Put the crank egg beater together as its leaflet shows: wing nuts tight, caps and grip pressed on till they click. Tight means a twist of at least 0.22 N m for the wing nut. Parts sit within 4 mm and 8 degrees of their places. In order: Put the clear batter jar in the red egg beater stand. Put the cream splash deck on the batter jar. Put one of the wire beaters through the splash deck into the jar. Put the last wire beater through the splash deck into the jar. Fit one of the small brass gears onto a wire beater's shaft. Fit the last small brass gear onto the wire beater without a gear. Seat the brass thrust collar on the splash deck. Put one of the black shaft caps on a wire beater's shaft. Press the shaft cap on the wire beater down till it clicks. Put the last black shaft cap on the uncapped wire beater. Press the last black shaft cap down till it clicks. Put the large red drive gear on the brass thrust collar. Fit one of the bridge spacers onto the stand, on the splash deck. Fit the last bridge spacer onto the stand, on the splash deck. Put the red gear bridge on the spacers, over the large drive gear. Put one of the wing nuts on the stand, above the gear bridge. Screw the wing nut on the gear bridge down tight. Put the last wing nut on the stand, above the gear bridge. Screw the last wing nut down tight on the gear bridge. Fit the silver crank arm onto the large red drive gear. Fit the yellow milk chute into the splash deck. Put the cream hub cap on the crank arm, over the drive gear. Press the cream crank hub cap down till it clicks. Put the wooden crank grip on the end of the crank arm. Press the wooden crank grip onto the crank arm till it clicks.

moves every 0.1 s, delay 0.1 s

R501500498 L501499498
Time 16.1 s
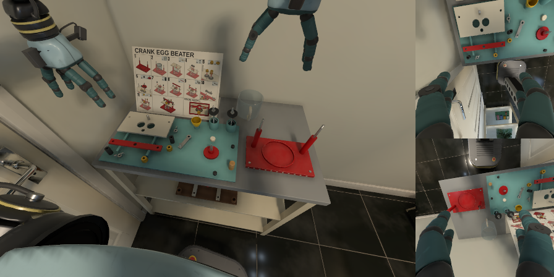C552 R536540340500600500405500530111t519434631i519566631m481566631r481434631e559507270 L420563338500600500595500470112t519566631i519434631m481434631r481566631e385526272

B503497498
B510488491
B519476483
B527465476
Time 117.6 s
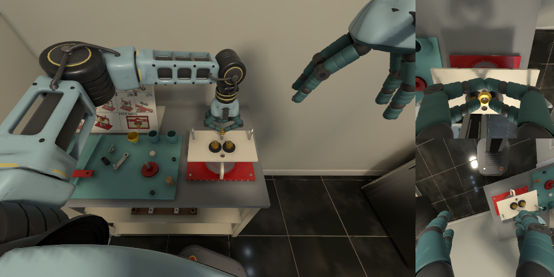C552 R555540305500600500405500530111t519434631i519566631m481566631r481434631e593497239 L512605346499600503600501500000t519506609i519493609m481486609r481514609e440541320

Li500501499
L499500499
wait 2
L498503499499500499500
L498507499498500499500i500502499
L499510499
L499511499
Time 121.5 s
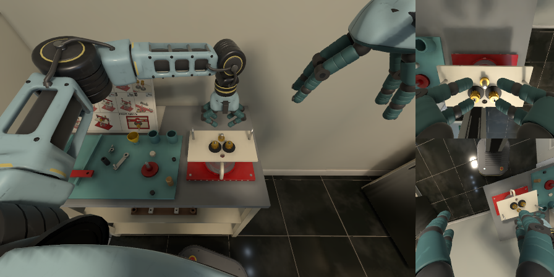C552 R555541305500600500405500530111t519434631i519566631m481566631r481434631e593497239 L512600346500600501600500500032t519524609i519476609m481476609r481524609e440539319

hold
Lt500502503i500498503m500498503r500502503
Lt500511512i500489512m500489512r500511512
Lt500524520i500474520m500474520r500526520
Lt500535518i500466519m500466519r500534519
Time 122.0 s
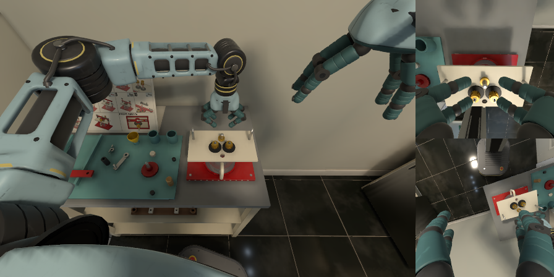C552 R555541305500600500405500530111t519434631i519566631m481566631r481434631e593497239 L512599346500600501600500500044t519531617i519470616m481470616r481530616e440539319

Lt500530510i500469511m500469511r500531511
Li500482504m500482504r500517504
Lt500507500i500490500m500490500r500510500
hold
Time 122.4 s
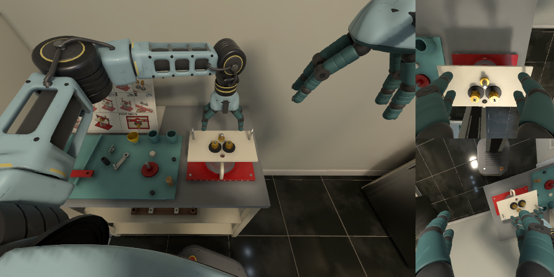C552 R555541305500600500405500530111t519434631i519566631m481566631r481434631e593497239 L512599346500600501600500500111t519565631i519437631m481437631r481562631e440539319

hold
L492492497499497500500t500488500i500513500m500513500r500488500
L484485495497492500500i500513500m500513500r500488500
L471475491495486499500t500489500i500512500m500512500r500489500
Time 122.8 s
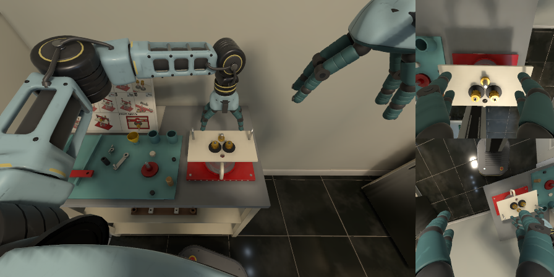C552 R555541305500600500405500530111t519434631i519566631m481566631r481434631e593497239 L511598346500600501600500501104t519560632i519440631m481440631r481561632e439538319

L459469488493480499500t500489500i500511500m500511500r500490500
L446467485491473499500t500489500i500512500m500512500r500489500
L436469482489467498500t500489500i500512500m500512500r500489500
L428479480488463497500t500489500i500511500m500511500r500489500
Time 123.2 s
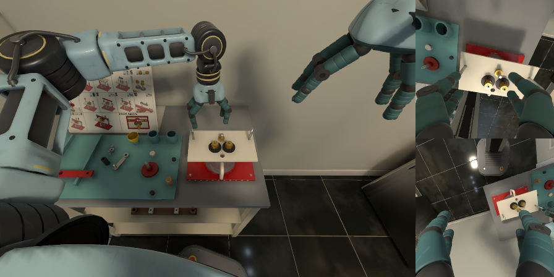C552 R555541305500600500405500530111t519434631i519566631m481566631r481434631e593497239 L498590342503600494597499523075t519546631i519454631m481454631r481548632e428536317

L425491479488462496500t500489500i500511500m500512500r500489500e428509465
L430513480489465495500t500489500i500512500m500512500r500489500e432517461
L440534482490470495500t500488500i500512500m500512500r500489500e441524461
L458554486493478496500t500488500i500512500m500512500r500488500e460525471
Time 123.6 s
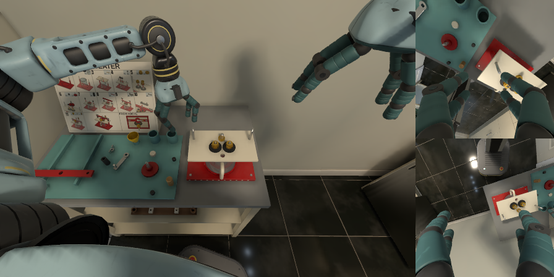C551 R555540305500600500405500530111t519434631i519566631m481566631r481434631e594497240 L477588336512598486581499559050t519533631i519467631m481467631r481536632e406538307

L475568491495487498500t500494500i500505500m500505500r500488500
L489575495t500495500i500506500m500506500r500494500
L496577497t500499500i500501500m500501500
L499572498t500495498i500507498m500507498r500495498
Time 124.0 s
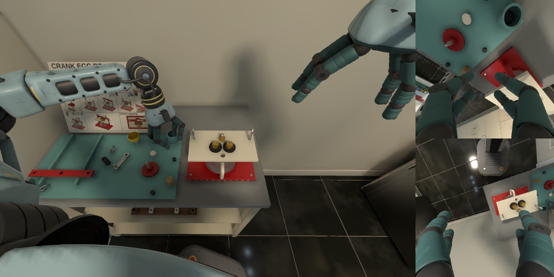C551 R555541305500600500405500530111t519434631i519566631m481566631r481434631e594497240 L469609334517597482571500570032t519524631i519475631m481475631r481525632e397546300

L499563497t500499500i500502500m500502500r500497500
L499550498i500502500r500498500
L499537498
L500522499
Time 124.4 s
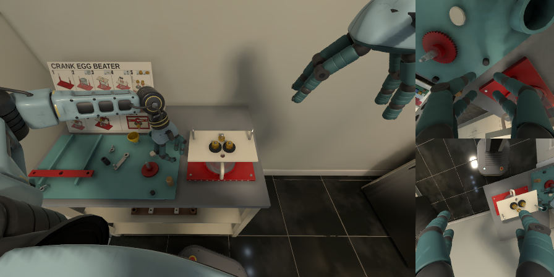C552 R555541305500600500405500530111t519434631i519566631m481566631r481434631e594497239 L468627334517597481571501570027t519522631i519478631m481478631r481522631e398551302

hold
hold
hold
hold
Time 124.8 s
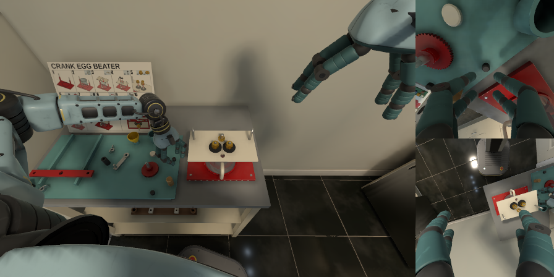C551 R555541305500600500405500530111t519434631i519566631m481566631r481434631e594497240 L468632334517597482571500570028t519522631i519478631m481478631r481522631e399553303

hold
hold
L501499499
L502499499
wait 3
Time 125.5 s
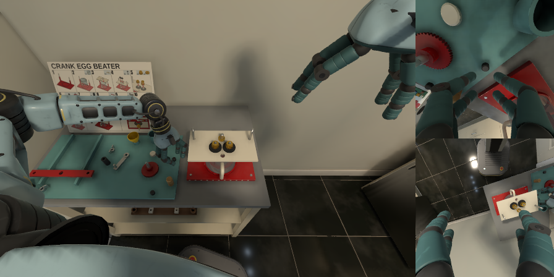C551 R555541305500600500405500530111t519434631i519566631m481566631r481434631e594497240 L468632334517597482571500570028t519522631i519478631m481478631r481522631e399553303

hold
L501506499
L501513499e504501504
L501518499e506503505
L501517499e506503505
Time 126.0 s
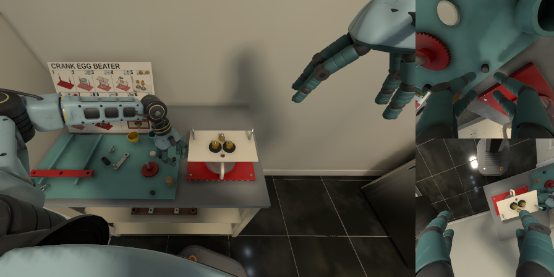C551 R555540305500600500405500530111t519434631i519566631m481566631r481434631e594496240 L469634334517597482571500570028t519522631i519478631m481478631r481522631e400553303

L500513499
hold
hold
hold
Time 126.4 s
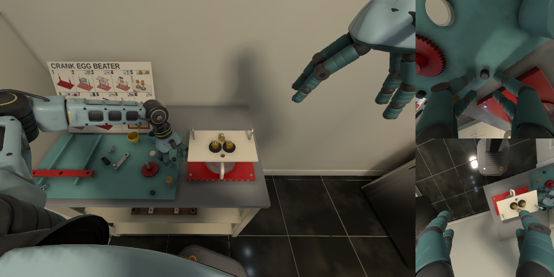C552 R555540305500600500405500530111t519434631i519566631m481566631r481434631e594497240 L469638334517597482571500570028t519522631i519478631m481478631r481522631e401554304

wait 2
Lt500494500i500505500m500506500r500494500
hold
Li500505500
Lt500494500i500505500m500506500r500494500
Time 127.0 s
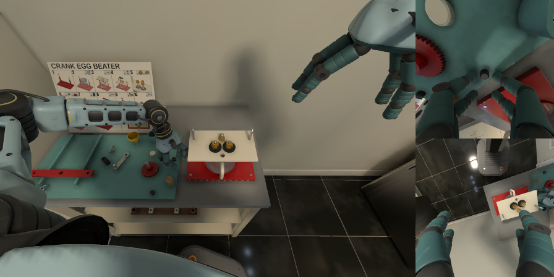C551 R555540305500600500405500530111t519434631i519566631m481566631r481434631e593497240 L469638334517597483571500570021t518519631i519481631m481481631r481519631e401554304

Lt500494500i500505500m500506500r500494500
Lt500494500i500505500m500506500r500494500
Lt500498499i500501499m500502499r500498499
Lt500496498i500507498m500505498r500495498
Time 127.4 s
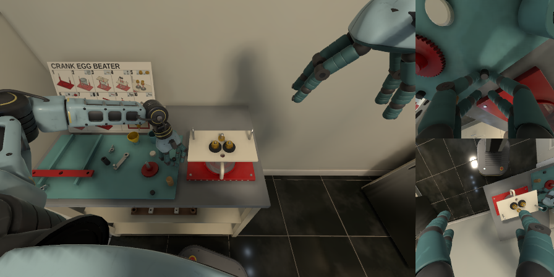C551 R555540305500600500405500530111t519434631i519566631m481566631r481434631e593497240 L469638334517597483571500570013t518514632i519485632m481488631r481513631e401554304

L500499498i500508497
L500495499t500495498m500505498r500495498
L501488499
L501480499t500496499i500506498m500501500r500499500
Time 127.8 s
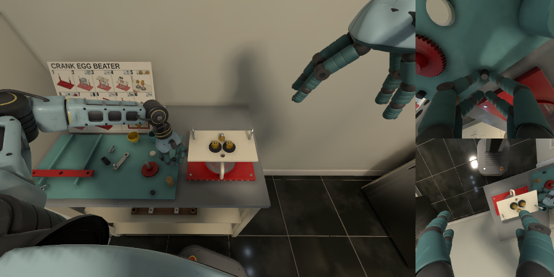C551 R555540305500600500405500530111t519434631i519566631m481566631r481434631e594497240 L468638334517597483571500570012t518513631i519485631m481492630r481508630e401554304

L501469499
L500457499
L500445499
L501435499
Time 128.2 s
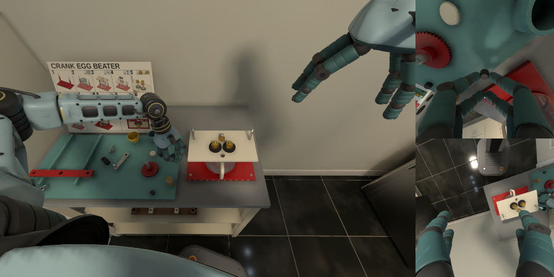C552 R555540305500600500405500530111t519434631i519566631m481566631r481434631e594497240 L469630334517597483571500570012t518513631i519485631m481492630r481508630e399552303

L502428498
L503424498e499479497
L511426497i500507497m500501499r500499499
L525432495t500495498i500508497m500502499r500498499
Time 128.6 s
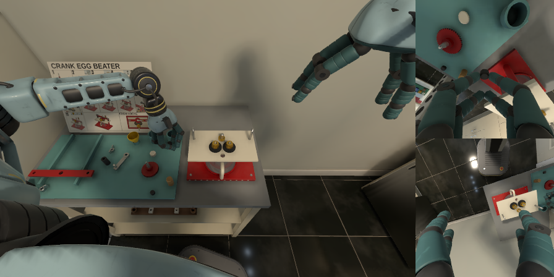C551 R555540305500600500405500530111t519434631i519566631m481566631r481434631e594497240 L469609334518597483571499571012t518513631i519485631m481492630r481508630e396547300

L542447493500500500500
L558466492
L568486490
L573500490e553488531
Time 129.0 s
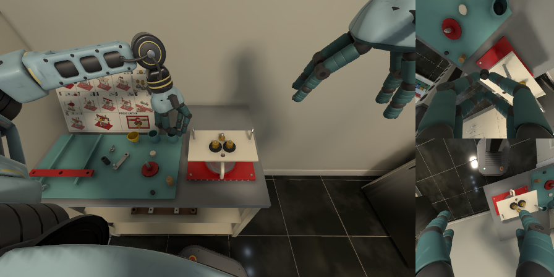C551 R555540305500600500405500530111t519434631i519566631m481566631r481434631e594497240 L479591333517597484571499571011t518513631i519486631m481493629r481507629e403540305

L569511490501500499500
L561517490
L547521492
L532521494501500499500
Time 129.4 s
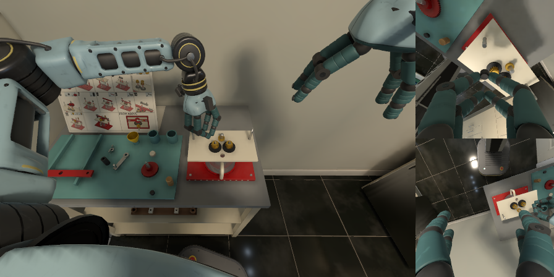C552 R555540305500600500405500530111t519434631i519566631m481566631r481434631e593497239 L500593330517597483571500570011t518513631i519486631m481493629r481507629e418537314

L519517496
hold
L504505498
Lt500497499i500506498m500499500r500501500
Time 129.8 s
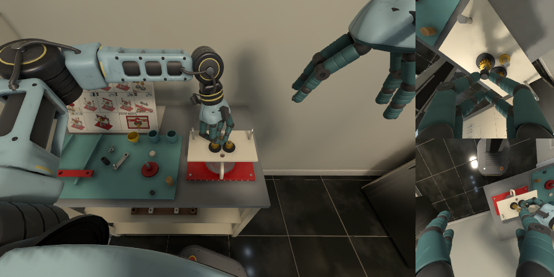C552 R555540305500600500405500530111t519434631i519566631m481566631r481434631e593497239 L509598329517597484571499570011t518513631i519486631m481493629r481507629e426539317

hold
hold
L500503499t500496499
L500506499500500501500
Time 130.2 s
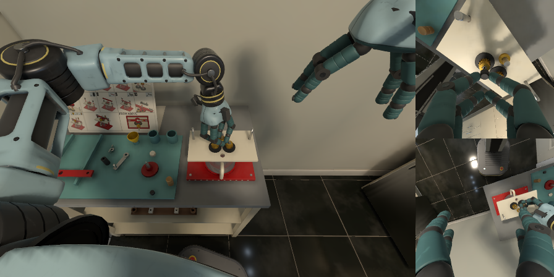C551 R555540305500600500405500530111t519434631i519566631m481566631r481434631e593497240 L509599329518597484571499570012t518513631i519486631m481492629r481508629e426539317

L500508499
L500507499
L500507499
L500506499
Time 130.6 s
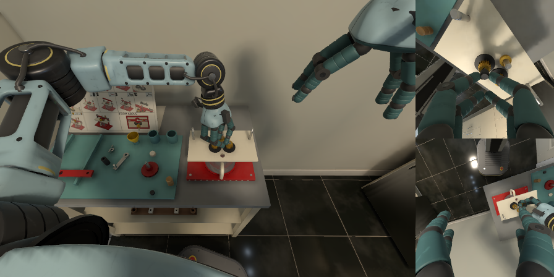C552 R555540305500600500405500530111t519434631i519566631m481566631r481434631e593497239 L509601329517597484571499570012t518513631i519486631m481492629r481508629e426540317

hold
hold
L500501499
hold
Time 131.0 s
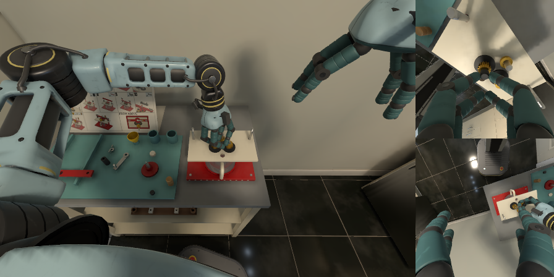C552 R555540305500600500405500530111t519434631i519566631m481566631r481434631e593497240 L509603329517597484571499570012t518513631i519486631m481492629r481508629e427540317

hold
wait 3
L499500499
hold
hold
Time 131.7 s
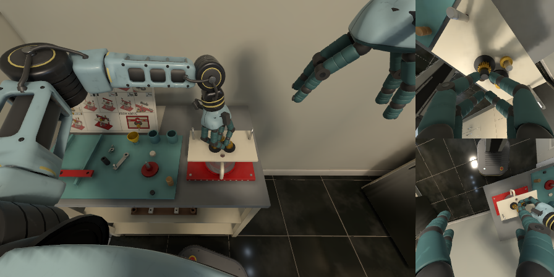C551 R555540305500600500405500530111t519434631i519566631m481566631r481434631e593497240 L509603329517597484571499570011t518513631i519486631m481492629r481508629e427540317

hold
Lt500498499i500503499
Lt501500500i500499500
Lt500502500i500498500m500498500r500502500
Lt500504500i500496500m500495500r500505500
Lt500507500i500494500m500491501r500509501
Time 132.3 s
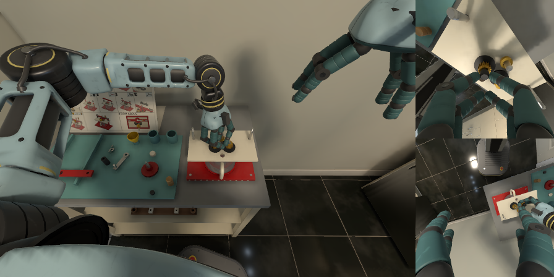C551 R555540305500600500405500530111t519434631i519566631m481566631r481434631e593497240 L509603329517597484571499570014t519514631i519484631m481492629r481508629e426540317

Li500495500m500491501r500509501
Lt500503500i500498500m500493501r500507501
Lm500495501
Lr500503501
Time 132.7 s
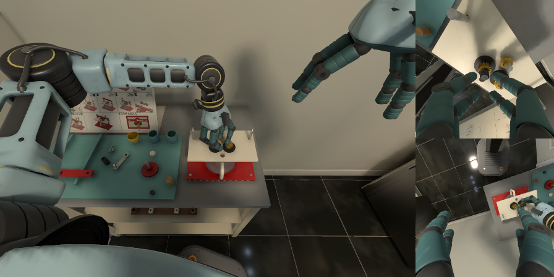C552 R555540305500600500405500530111t519434631i519566631m481566631r481434631e593497239 L509603329517597484571499570025t519521631i519479631m481483630r481517630e427540317

L500499499
L500497498503500503500
L501494498507500507500
L501492497511500511500
L502492497514500514500
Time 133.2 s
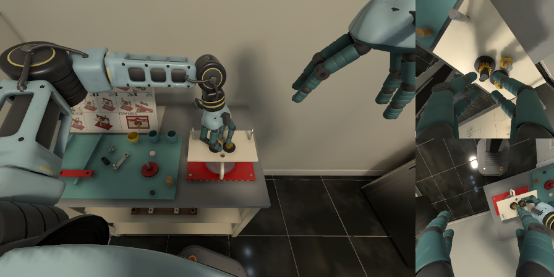C552 R555540305500600500405500530111t519434631i519566631m481566631r481434631e593497239 L509602329514598486571499570025t519521631i519480631m481480631r481520631e428539317

L502494497512500512500
L501496498509500508500
hold
L499499499502500502500
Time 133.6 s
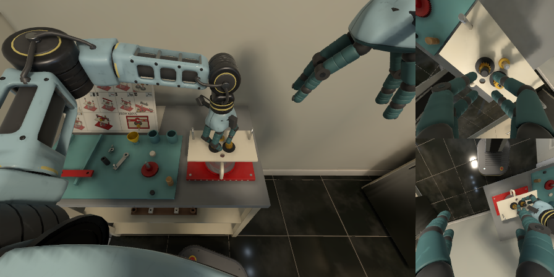C551 R555540305500600500405500530111t519434631i519566631m481566631r481434631e593497240 L509601329503600498571500570025t519521631i519480631m481480631r481520631e433535318

L499500499
hold
hold
Lt500494500i500505500m500505500r500495500
hold
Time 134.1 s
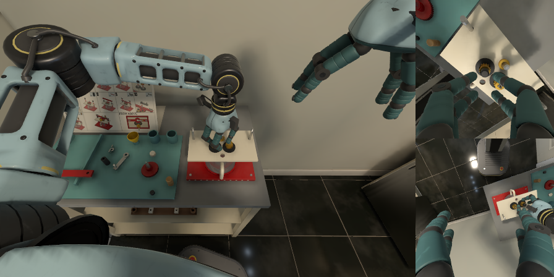C552 R555540305500600500405500530111t519434631i519566631m481566631r481434631e593497240 L509600329500600501571500570025t519521631i519480631m481480631r481520631e434534318

Lt500494500i500505500r500495500
Lt500494500i500505500m500505500r500495500
Lt500494500i500505500m500505500r500495500
Lt500494500i500505500r500495500
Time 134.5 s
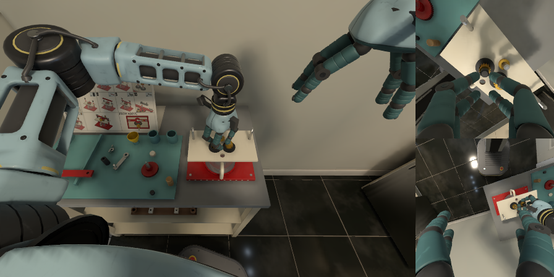C552 R555540305500600500405500530111t519434631i519566631m481566631r481434631e593497240 L509600329500600501571500570012t519514631i519485631m481485631r481515631e434534318

Lt500494500i500505500m500505500r500495500
Lt500494500i500505500m500505500r500495500
Li500505500m500505500r500495500
Li500505500m500505500r500495500
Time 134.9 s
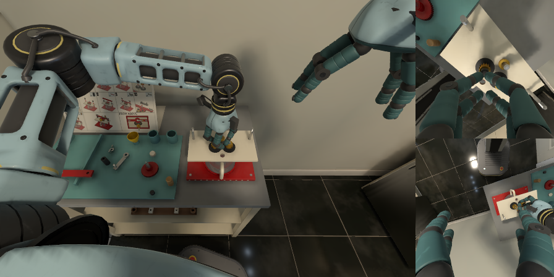C551 R555540305500600500405500530111t519434631i519566631m481566631r481434631e593497240 L509600329500600501571500570000t519506632i519490631m481491631r481509631e434534318

L500502499t500495497i500507497m500506497r500494497
L500506498499500500500t500493496i500511495m500509496r500490495
L500510498t500496498i500505498m500504498r500495498
L500512498i500506498m500505498r500495498
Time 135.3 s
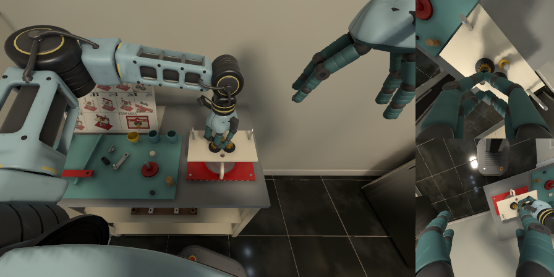C551 R555540305500600500405500530111t519434631i519566631m481566631r481434631e593497240 L509601329500600500571500570000t519504631i519493631m481494631r481506631e434534318

L499513498t500492496i500513493m500512494r500488494
L499514498t500490496
Lt500493498i500509496m500508497r500492496
R499500501
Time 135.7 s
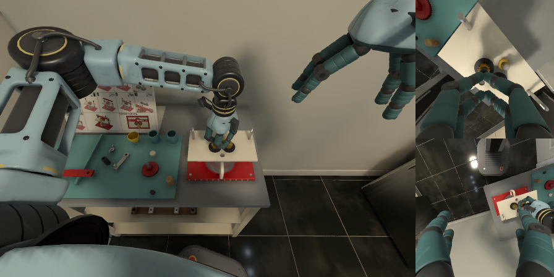C551 R555540305500600500405500530111t519434631i519566631m481566631r481434631e593497240 L510602330500600502571499570000t519503630i519492631m481494630r481506631e435535319

L498510498e499501500
L498504498
L498500498
L498496498
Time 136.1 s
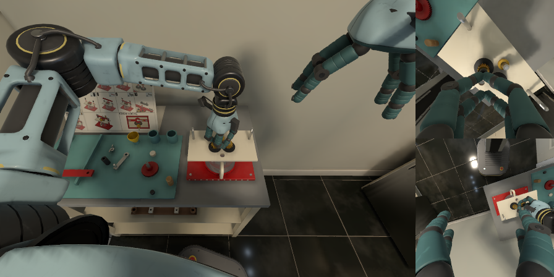C551 R555541305500600500405500530111t519434631i519566631m481566631r481434631e593497240 L510602329499600502571499570000t519503630i519491631m481494631r481506631e435534319

L498495498499500499500t500496498i500511496m500508496r500491496
L498496498t500495497i500512495m500510495r500490495
Lt500493497i500513495m500511495r500489495
Lt500492496i500514494m500512494r500487494
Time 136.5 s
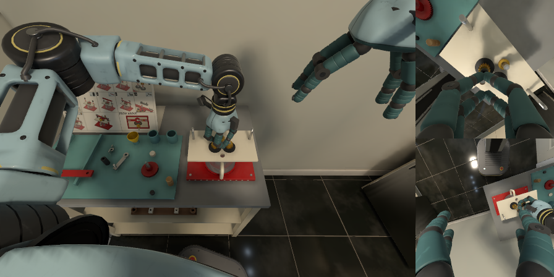C552 R554540305500600500405500530111t519434631i519566631m481566631r481434631e593497239 L509601328500600501571500570000t519504631i519492631m481494631r481506631e435533318

Lt500491496i500515493m500513493r500486493
Lt500490495i500516492m500514493r500485493
Lt500492497i500513494m500511495r500488495
Lt500495497i500510495m500508496r500491495
Lt500505499i500500498m500498498r500501498
Lt500514500i500490500m500488500r500512500
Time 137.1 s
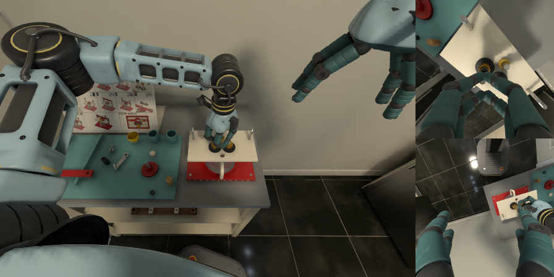C552 R554540305500600500405500530111t519434631i519566631m481566631r481434631e593497240 L509600328500600500571500570000t519504631i519493631m481494631r481506631e434533318

Lt500517500i500486500m500485500r500516500
Lt500513501m500487501
Lr500508500
Li500497500r500503500
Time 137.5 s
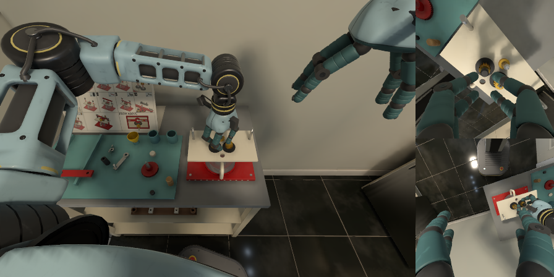C551 R554540305500600500405500530111t519434631i519566631m481566631r481434631e593497240 L509600329500600500571500570021t519520631i519482631m481482631r481518631e434533318

Lt499500500m500499500
L499500500495500495500t500499500
L498500501487500486500i500501500m500501500r500499500
L497503502484500483500
L497508502487500486500
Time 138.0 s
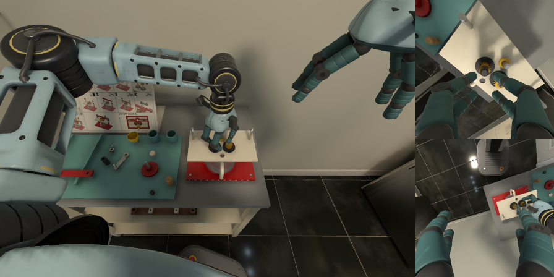C551 R554540305500600500405500530111t519434631i519566631m481566631r481434631e593497240 L509601329505600496571500570025t519521631i519479631m481479631r481521631e432535318

L497510501
hold
hold
hold
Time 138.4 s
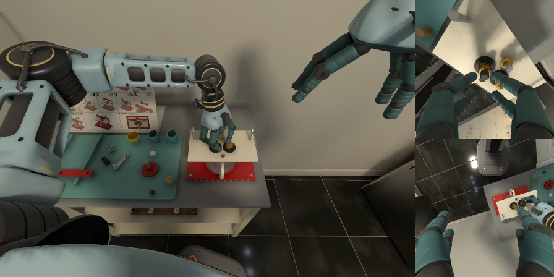C552 R555540305500600500405500530111t519434631i519566631m481566631r481434631e594497239 L509603329516597485571499570024t519520631i519480631m481480631r481520631e427540317

hold
hold
Lt500495500i500505500m500504500r500496500
hold
Lt500495500m500504500
